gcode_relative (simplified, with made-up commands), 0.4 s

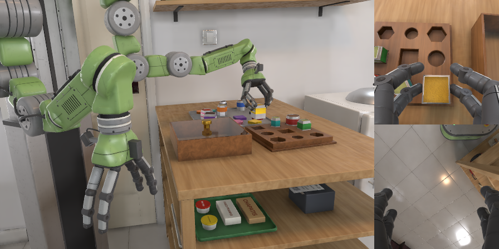R 451 -266 927, 0 0 -100, -1 100 0, 126, tips 18 -74 147, 18 74 147, -18 74 147, -18 -74 147. L 494 484 973, 39 -42 -82, -73 -68 0, 38, tips 18 27 147, 18 -27 146, -18 -28 146, -18 27 146. Base. Camera 830 -648 1226, -49 83 -27, 87 50 -4

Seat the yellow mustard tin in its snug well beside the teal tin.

T2 G91 G1 X1.1 Y-0.8 Z-8.9 A-0.1 B0.0 C-0.5 S37.4
